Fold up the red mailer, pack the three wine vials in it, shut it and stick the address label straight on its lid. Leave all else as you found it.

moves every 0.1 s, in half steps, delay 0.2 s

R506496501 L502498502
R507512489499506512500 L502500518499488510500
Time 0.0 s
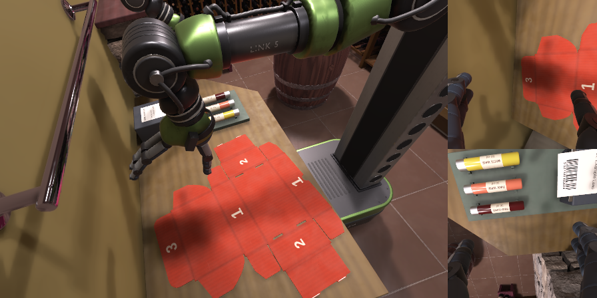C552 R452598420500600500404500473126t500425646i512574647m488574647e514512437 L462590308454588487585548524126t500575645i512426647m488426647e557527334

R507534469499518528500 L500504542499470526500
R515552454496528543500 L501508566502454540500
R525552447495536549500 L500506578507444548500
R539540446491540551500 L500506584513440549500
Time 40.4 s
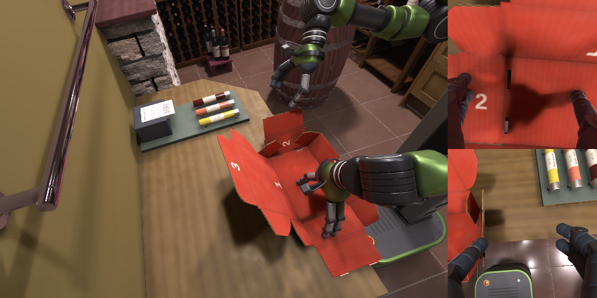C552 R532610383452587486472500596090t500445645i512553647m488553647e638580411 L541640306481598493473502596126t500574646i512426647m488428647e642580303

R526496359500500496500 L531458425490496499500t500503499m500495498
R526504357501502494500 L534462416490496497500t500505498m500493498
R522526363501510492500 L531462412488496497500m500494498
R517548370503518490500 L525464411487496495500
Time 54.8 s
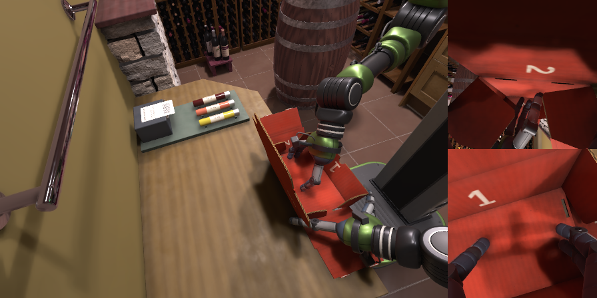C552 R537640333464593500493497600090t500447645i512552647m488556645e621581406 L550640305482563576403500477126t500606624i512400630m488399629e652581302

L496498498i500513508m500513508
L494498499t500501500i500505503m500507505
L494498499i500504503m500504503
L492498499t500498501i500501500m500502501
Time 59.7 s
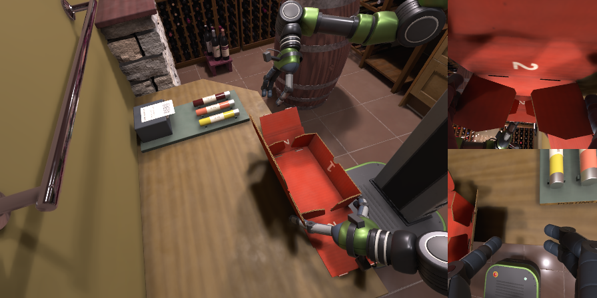C552 R525622394463585463460521589053t500465646i512536647m488535647e624581411 L547639303483563576403500478126t500589636i512418641m488414639e649581301

R501526486501484506500t500514497i500489498m500489498
R503526486501484506500t500496502i500500501m500501501
R501524486501484506500
R501524486500484504500t500493502
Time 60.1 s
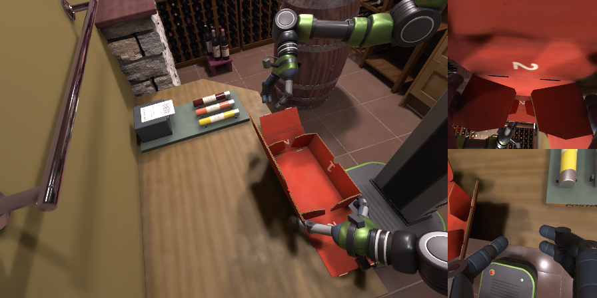C552 R525626392464584460452521585036t500475644i512529646m488528645e621581411 L547639303483563576403500478126t500589636i512418641m488414639e649581301

R501520486500486504500t500497500
R506502477498492498500
R509480469493498493500
R512464459491502487500
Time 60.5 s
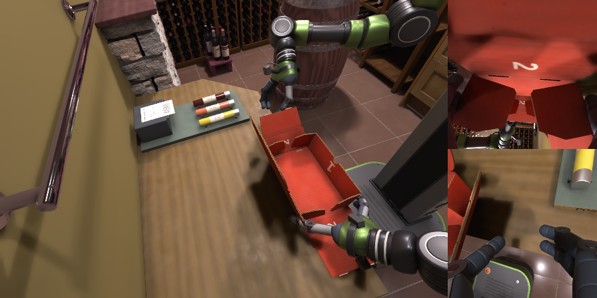C552 R525630390466584457445519581045t500468646i512531647m488531647e619581412 L547639303483563576403500478126t500589636i512418641m488414639e649581301

R515460454488504485500
R517462450486504483500
R519464448484504483500
R518470444484504482500
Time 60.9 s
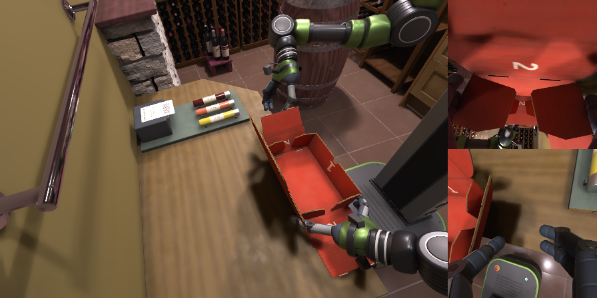C552 R527625383471583453447527580046t500468645i512531647m488531647e619581411 L547639303483563576403500478126t500589636i512418641m488414639e649581301

R520476442484504482500
R520482440484502482500
R520486442484502483500
R516490458487502487500
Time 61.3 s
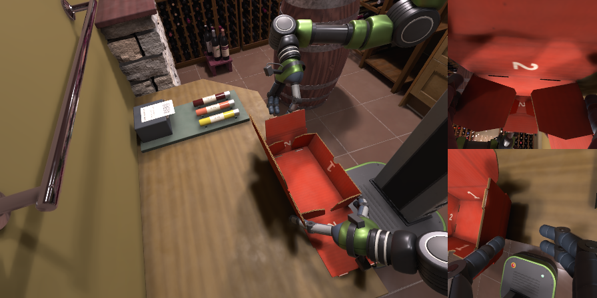C552 R529621374478582447452538579045t500468645i512531647m488531647e619581411 L547639303483563576403500478126t500589636i512418641m488414639e649581301

hold
hold
hold
hold
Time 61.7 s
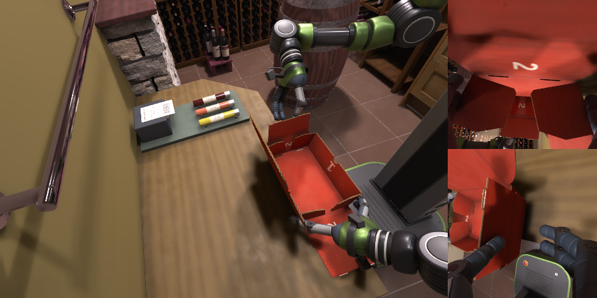C552 R532620368483580442456546577045t500468645i512531647m488531647e620581411 L547639303483563576403500478126t500589636i512418641m488414639e649581301

hold
R502500496 Lt500495503i500503501m500505502
R503500494 Lt500489506i500508504m500510505
R503500492 Lt500484508i500511505m500513506
R503498490500498498500 Lm500512505
R503498490 Lt500486507i500511505m500516507
